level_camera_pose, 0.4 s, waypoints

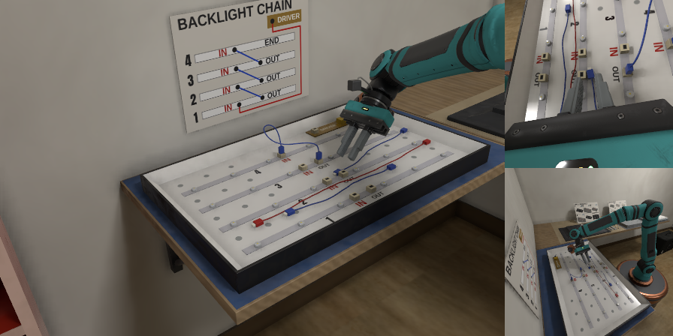R 190 490 935, -54 68 -49, -67 0 74, 21. Camera 554, -3 48 88, 100 7 0
R547622484446568451433500574021

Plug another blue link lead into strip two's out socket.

R546629483448569449430500571009
